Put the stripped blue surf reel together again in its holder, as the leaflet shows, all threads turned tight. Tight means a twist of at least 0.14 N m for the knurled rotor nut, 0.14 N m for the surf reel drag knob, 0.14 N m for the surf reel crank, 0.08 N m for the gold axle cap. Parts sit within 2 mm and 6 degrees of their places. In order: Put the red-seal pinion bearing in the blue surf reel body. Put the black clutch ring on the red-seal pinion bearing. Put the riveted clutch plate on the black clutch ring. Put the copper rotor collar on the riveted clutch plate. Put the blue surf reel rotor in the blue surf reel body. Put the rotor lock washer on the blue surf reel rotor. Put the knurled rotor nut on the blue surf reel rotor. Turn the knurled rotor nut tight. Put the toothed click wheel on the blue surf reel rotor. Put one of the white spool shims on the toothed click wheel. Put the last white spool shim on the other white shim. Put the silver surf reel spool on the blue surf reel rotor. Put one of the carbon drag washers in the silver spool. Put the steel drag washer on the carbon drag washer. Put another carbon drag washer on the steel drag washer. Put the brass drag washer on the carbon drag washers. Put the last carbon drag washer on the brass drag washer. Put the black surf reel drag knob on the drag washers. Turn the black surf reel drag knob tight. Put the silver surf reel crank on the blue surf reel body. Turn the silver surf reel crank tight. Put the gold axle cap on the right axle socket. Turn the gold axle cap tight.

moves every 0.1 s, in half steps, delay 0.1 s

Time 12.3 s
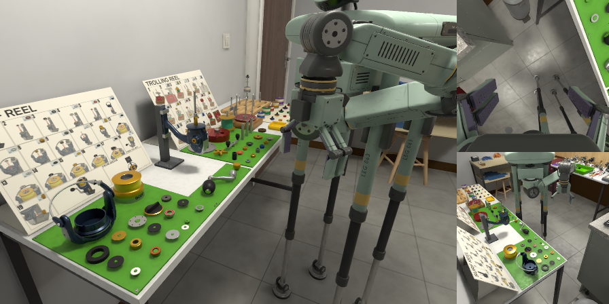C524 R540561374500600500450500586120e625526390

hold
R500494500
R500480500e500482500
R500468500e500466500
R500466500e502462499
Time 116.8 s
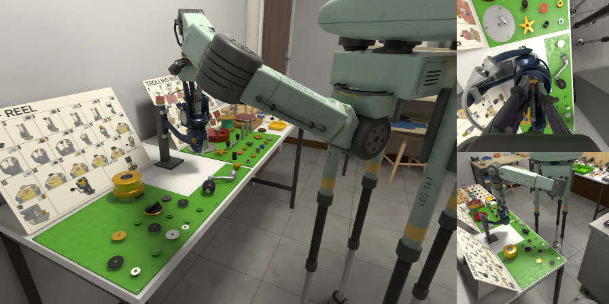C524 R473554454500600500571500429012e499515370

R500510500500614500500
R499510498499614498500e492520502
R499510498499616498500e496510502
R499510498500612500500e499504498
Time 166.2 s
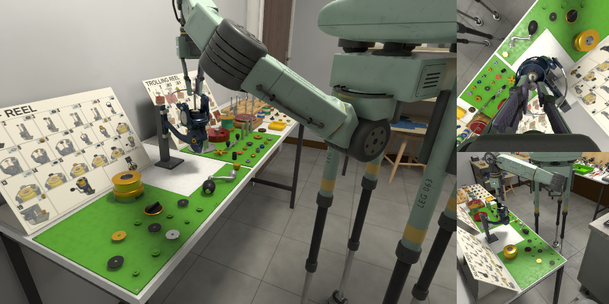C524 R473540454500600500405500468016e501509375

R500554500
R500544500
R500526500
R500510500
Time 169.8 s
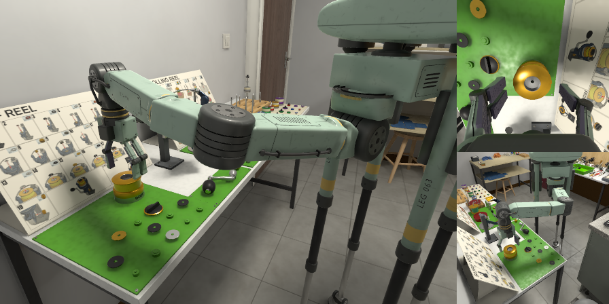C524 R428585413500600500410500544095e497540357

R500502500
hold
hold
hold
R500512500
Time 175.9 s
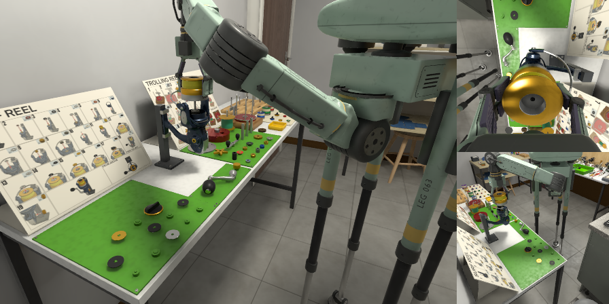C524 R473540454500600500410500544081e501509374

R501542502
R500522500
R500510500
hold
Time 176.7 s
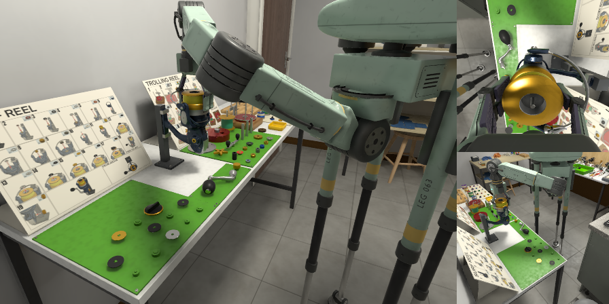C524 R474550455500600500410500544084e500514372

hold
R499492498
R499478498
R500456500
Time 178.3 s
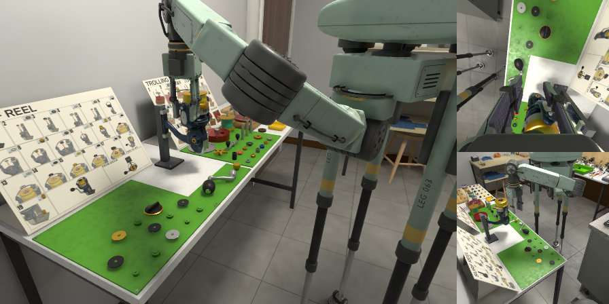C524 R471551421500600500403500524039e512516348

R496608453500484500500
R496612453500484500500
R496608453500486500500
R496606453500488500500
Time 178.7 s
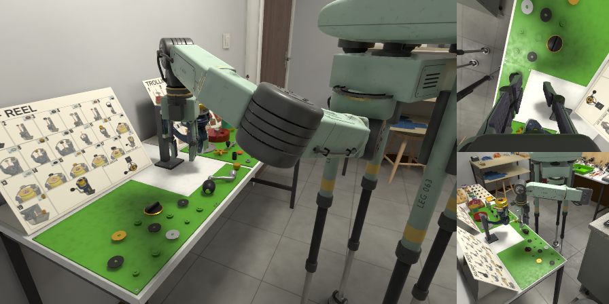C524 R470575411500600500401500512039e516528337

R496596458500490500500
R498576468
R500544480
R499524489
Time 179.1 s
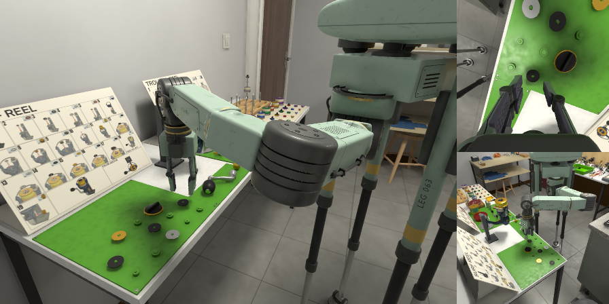C524 R469593403500600500400500506039e521539330

R499510494
R498504496
R499502498
hold
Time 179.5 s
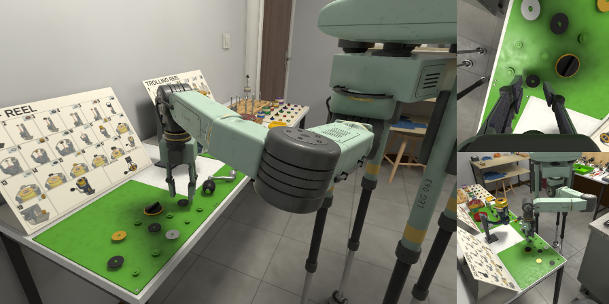C524 R469596402500600500400500507039e522540328

hold
hold
R500512500
R500522500
R500526500
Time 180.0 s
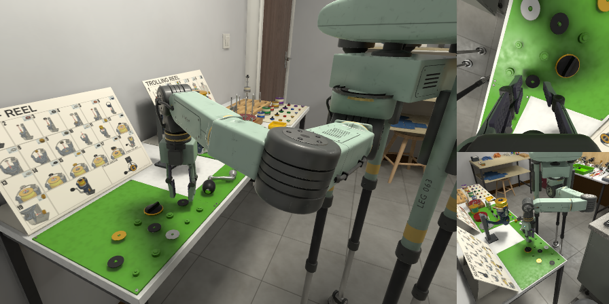C524 R469597402500600500400500507039e522541328

R500522500
R500514500
hold
hold
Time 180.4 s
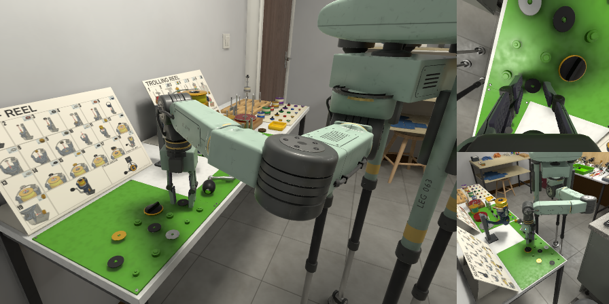C524 R469601402500600500400500507039e521543328

R501500502500500500486
hold
R500500500
hold
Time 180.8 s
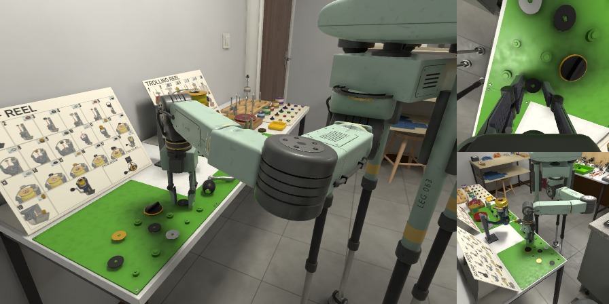C524 R469601402500600500400500507032e521543328

hold
hold
R500500500500500500495
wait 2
R500486500
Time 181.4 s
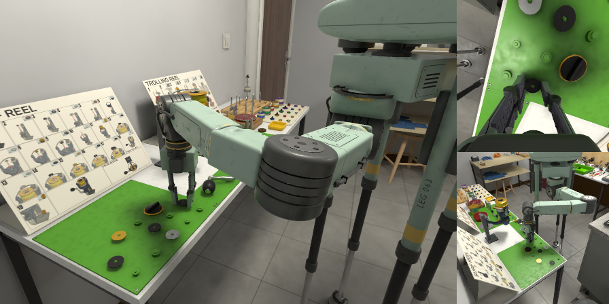C524 R469601402500600500400500507029e521543328

R500470500
R499442503500498500500
R502418508500496500500
R504402522500490500500
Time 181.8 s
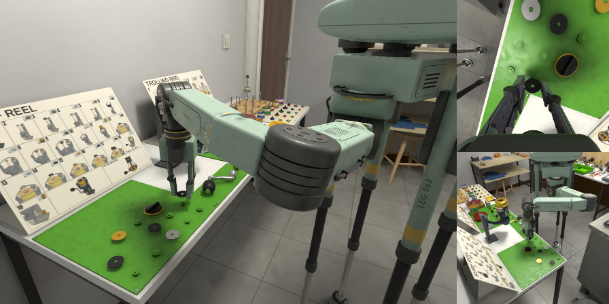C524 R469592402500600500400500506029e522540329

R506394537500484500500
R508392545499480498500
R508396547499480498500
R509392549500478500500
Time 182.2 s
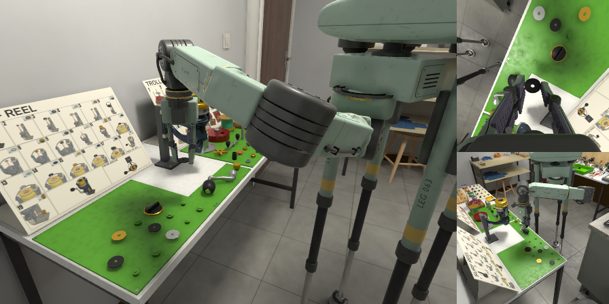C524 R470569410500600500400500494029e519527334

R508394547500478500500
R507396548500480500500
R507398554500480500500
R511408567500482500500e479452565
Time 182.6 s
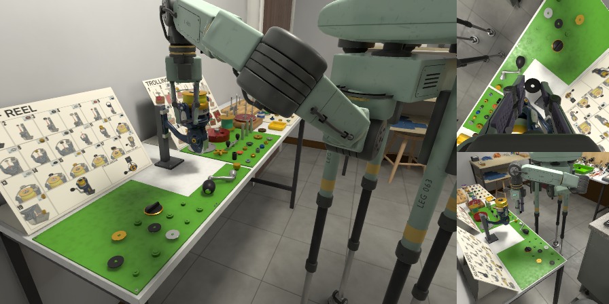C524 R472546421500600500402500478029e517512345

R515424579500484500500e463474572
R514452588500490500500e463480572
R513476586500494500500e464490570
R511492561e467506548
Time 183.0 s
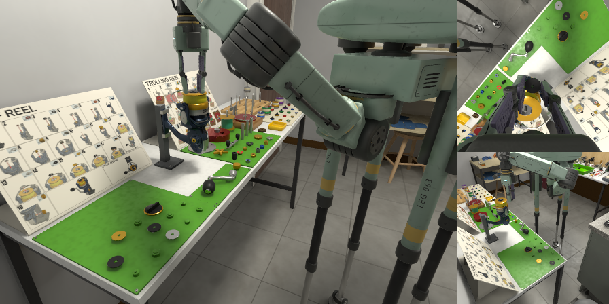C524 R475532438500600500405500469029e511504360

R505500535e475514527
R500502515e488510512
R502502508
R500500504
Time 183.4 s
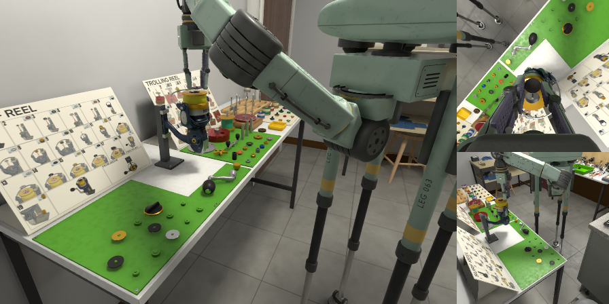C524 R477532445500600500405500468029e506506367

hold
hold
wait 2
R497502508
R495504518
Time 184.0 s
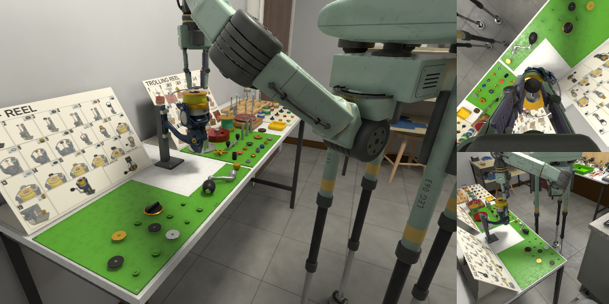C524 R477532446500600500405500468029e506506368

R489504534
R486506542
R489512534
R492516521
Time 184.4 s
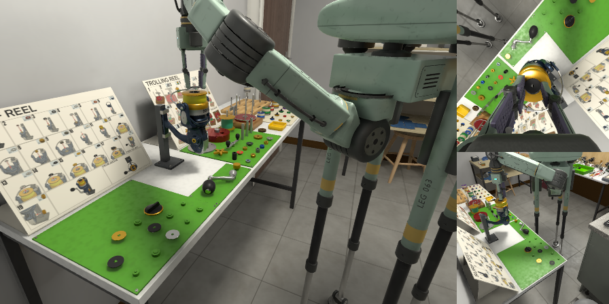C524 R474533453500600500405500468029e504505373

R495518509
R499516503
R500510500
hold
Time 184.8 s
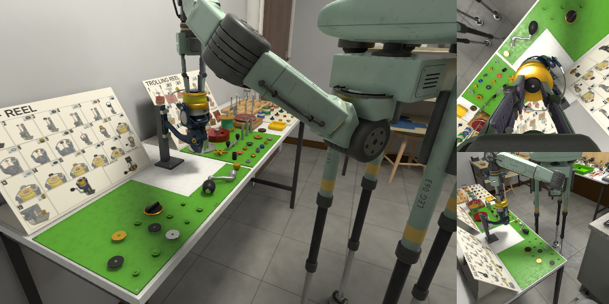C524 R474536455500600500405500468029e503507375

hold
R500504500500500500510
R500504500500500500506
hold
hold
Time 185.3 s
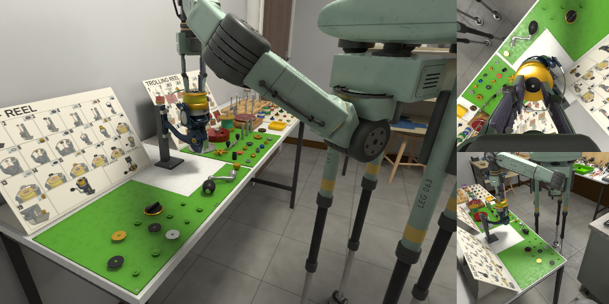C524 R474536455500600500405500468035e503507375

R499498498
R498486496
R499476483500500500503
R499478459
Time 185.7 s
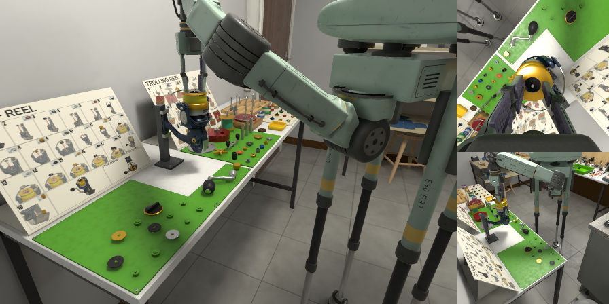C524 R473535454500600500405500468036e503506375

R496490429
R494500401
R493514389
R492534387
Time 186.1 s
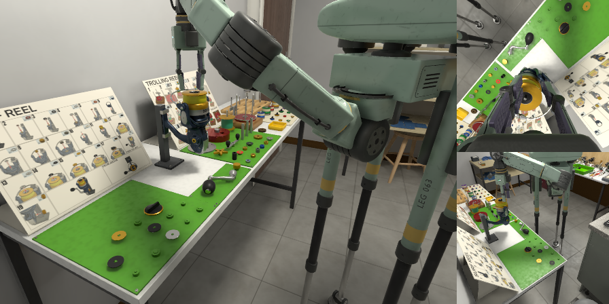C524 R473532440500600500405500468039e507507365

R492556398
R492572407
R493580413
R492582416e547532434
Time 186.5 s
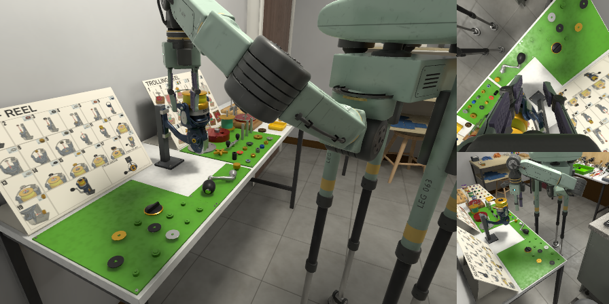C524 R471543418500600501405500468039e514517345

R492584416e553526438
R493584413e550538442
R492584416e555526448
R493582417e554524455
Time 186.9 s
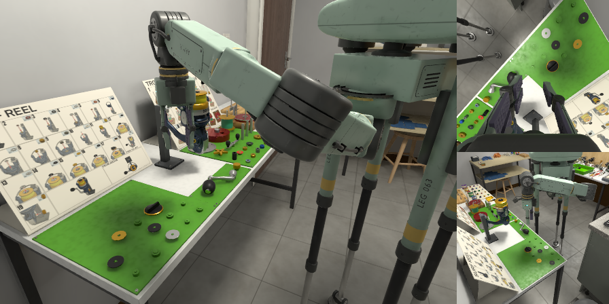C524 R469562399500600500405500468039e524525331

R494582415e549536458
R494584415e543550460
R496582425e538550467
R501582440
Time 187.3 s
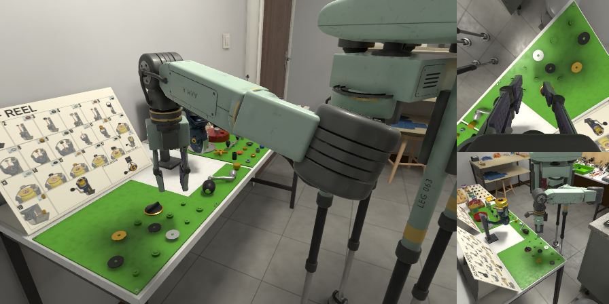C524 R467580380500600500405500468039e535533322

R505566458
R504544476
R504522489
R502512495
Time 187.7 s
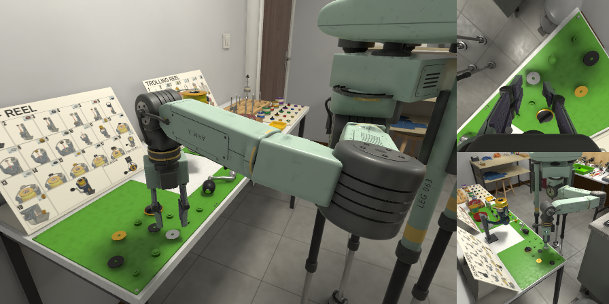C524 R468594371500600500405500468039e541541317

hold
R500502500
hold
hold
hold
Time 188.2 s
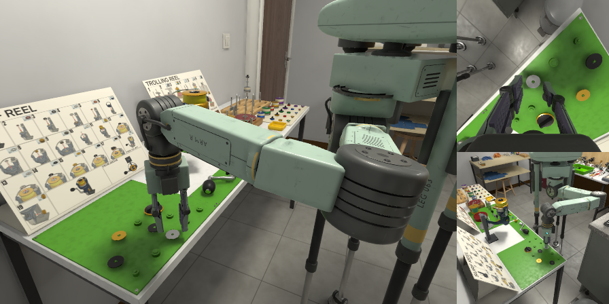C524 R468596370500600500405500468039e541542317

R500510500
R500522500
R499526498
R499522498
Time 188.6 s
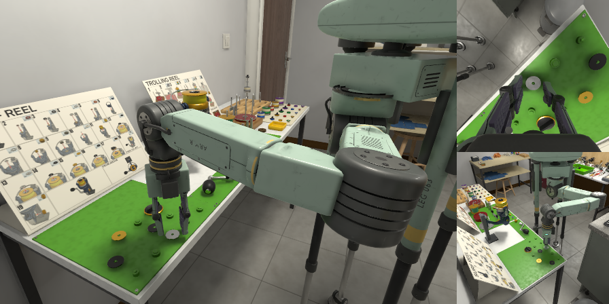C524 R468599370500600500405500468039e541543317

R500512500
hold
hold
R500500500500500500486
hold
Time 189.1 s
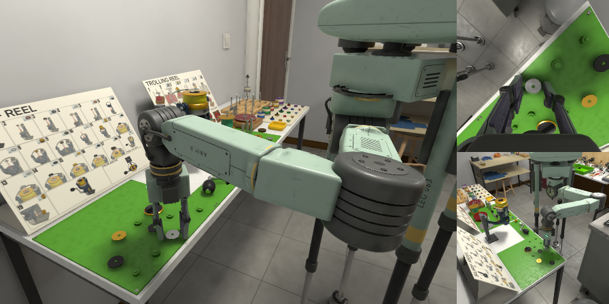C524 R468601370500600500405500468039e541544317

hold
hold
hold
hold
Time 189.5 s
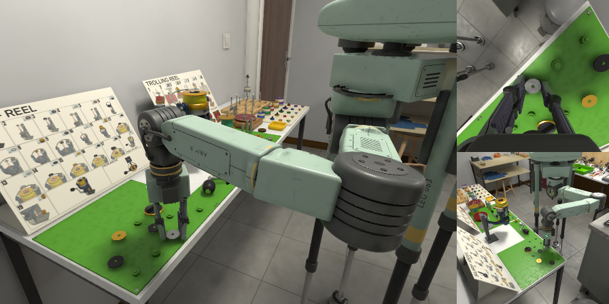C524 R468601370500600500405500468030e541545317

hold
hold
R500488500
R500472500
R500448504
